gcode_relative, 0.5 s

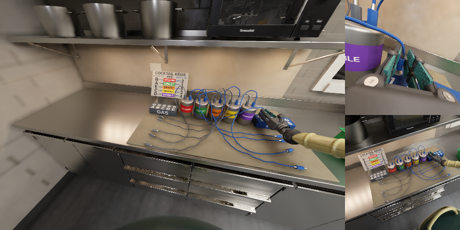R 897 -558 118, 97 22 1, 22 -97 -1, 18. Base. Camera 136 11 603, 80 10 -60, 13 -99 0

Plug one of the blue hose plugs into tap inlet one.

G91 G1 X-0.2 Y-0.5 Z-9.3 A0.0 B0.0 C0.0 S0.0
